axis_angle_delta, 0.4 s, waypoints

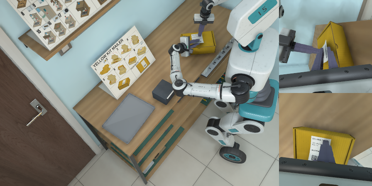R 402 -308 86, 13 6 -99, -91 -39 -14, 0. L 395 -222 95, -35 -83 -44, -22 53 -82, 14. Base. Camera 85 995 1400, 34 -45 -83, -90 -40 -15

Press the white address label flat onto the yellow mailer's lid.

right position: 0.0 0.0 -0.7; rotation: 0.68 0.73 -0.02 0.4
left position: 1.2 2.4 1.3; rotation: 0.27 0.71 0.65 0.1
base: 0.0 0.0 0.0
